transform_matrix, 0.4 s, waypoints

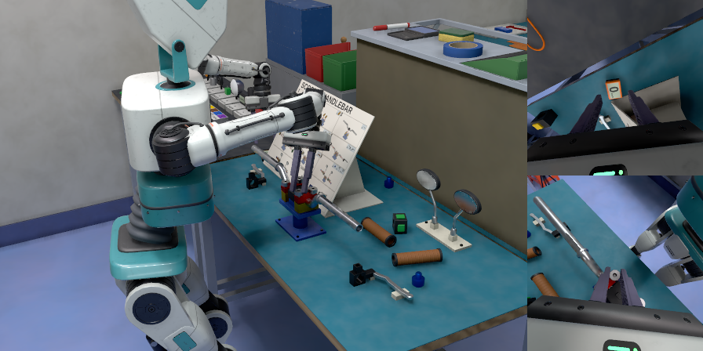R 384 1 154, -29 -42 -86, -83 56 0, 23. L 395 613 73, -2 -26 -97, 100 -5 -1, 62. Base. Camera 40 -1574 930, 14 90 -41, 98 -17 -5
right matrix: -0.481 -0.828 -0.287 0.384 -0.715 0.560 -0.418 0.001 0.507 0.004 -0.862 0.154; gripper: 0.023
left matrix: 0.048 0.999 -0.019 0.395 0.965 -0.052 -0.257 0.613 -0.257 -0.006 -0.966 0.073; gripper: 0.062
base: 0.000 0.000 0.000

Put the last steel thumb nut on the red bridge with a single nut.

right matrix: -0.499 -0.818 -0.287 0.382 -0.706 0.575 -0.413 0.001 0.503 -0.004 -0.864 0.153; gripper: 0.037
left matrix: 0.050 0.999 -0.019 0.395 0.964 -0.053 -0.259 0.613 -0.259 -0.006 -0.966 0.073
